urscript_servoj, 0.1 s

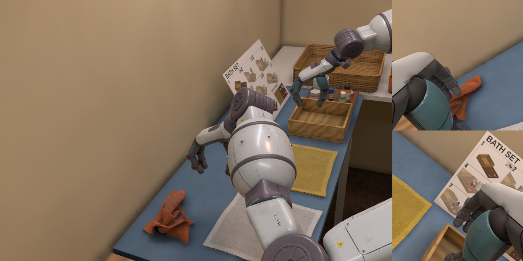R joints -31 86 36 116 64 -42 27, 579 -512 950, 1 0 -100, 99 10 1, 52, tips 21 22 153, 30 94 155, 6 94 155. L joints 79 32 -63 108 33 -89 62, 742 36 987, 1 0 -100, -100 0 -1, 59, tips 22 -19 153, 30 -97 155, 6 -98 155. Torso joints 500. Camera 343 943 1693, 38 -77 -50, -91 -40 -8
servoj([-0.5487, 1.4999, 0.6260, 2.0279, 1.1138, -0.7360, 0.4799]) # right
rq_move(144) # right
set_thumb([0.021, 0.022, 0.153]) # right
set_index([0.030, 0.094, 0.155]) # right
set_middle([0.006, 0.094, 0.155]) # right
servoj([1.3746, 0.5531, -1.0959, 1.8792, 0.5728, -1.5536, 1.0809]) # left
rq_move(129) # left
set_thumb([0.022, -0.019, 0.153]) # left
set_index([0.030, -0.097, 0.155]) # left
set_middle([0.006, -0.098, 0.155]) # left
set_torso([0.500])

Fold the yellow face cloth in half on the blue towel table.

servoj([-0.5559, 1.5532, 0.5933, 2.0727, 1.0128, -0.7280, 0.6532]) # right
set_index([0.030, 0.093, 0.155]) # right
servoj([1.3640, 0.4955, -1.1401, 1.9079, 0.5236, -1.6015, 1.1485]) # left
rq_move(138) # left
set_thumb([0.022, -0.021, 0.153]) # left
set_index([0.030, -0.094, 0.155]) # left
set_middle([0.006, -0.095, 0.154]) # left
